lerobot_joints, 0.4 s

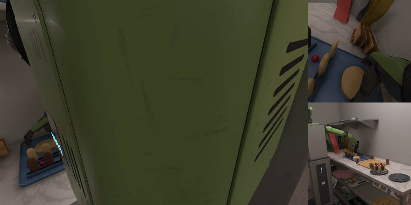R joints -49 68 36 40 84, 114 -739 857, 0 -1 -100, 93 -37 0, 96, tips 15 -22 118, 21 115 119, 4 116 120, -13 116 116. Torso joints 785. Base. Camera 142 102 1323, -62 -68 -39, -74 68 -3
{"j1.pos": -49.3, "j2.pos": 67.5, "j3.pos": 35.8, "j4.pos": 39.8, "j5.pos": 84.2, "grip.pos": 100, "thumb_x.pos": 15.5, "thumb_y.pos": -21.6, "thumb_z.pos": 118.1, "index_x.pos": 21.0, "index_y.pos": 115.2, "index_z.pos": 119.1, "middle_x.pos": 3.9, "middle_y.pos": 115.8, "middle_z.pos": 120.1, "ring_x.pos": -12.6, "ring_y.pos": 115.8, "ring_z.pos": 116.2, "t1.pos": 784.8, "forward.pos": 0.0, "left.pos": 0.0, "turn_left.pos": 0.0}

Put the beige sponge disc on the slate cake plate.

{"j1.pos": -49.8, "j2.pos": 68.1, "j3.pos": 35.3, "j4.pos": 41.0, "j5.pos": 84.9, "grip.pos": 100, "thumb_x.pos": 15.5, "thumb_y.pos": -21.1, "thumb_z.pos": 117.8, "index_x.pos": 21.0, "index_y.pos": 114.6, "index_z.pos": 118.9, "middle_x.pos": 3.9, "middle_y.pos": 115.5, "middle_z.pos": 119.3, "ring_x.pos": -12.6, "ring_y.pos": 115.8, "ring_z.pos": 116.2, "t1.pos": 762.9, "forward.pos": 0.0, "left.pos": 0.0, "turn_left.pos": 0.0}
